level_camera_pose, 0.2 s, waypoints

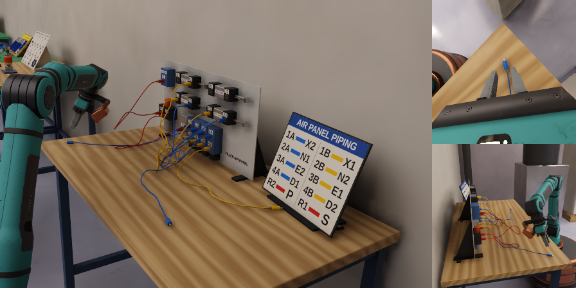R -564 529 1720, -42 91 -3, -6 1 100, 28. Base. Camera 617, 2 32 95, 100 -5 0
R359632680458591497494501600028 B500500500

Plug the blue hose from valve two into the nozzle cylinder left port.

R359635680458591498495500600028
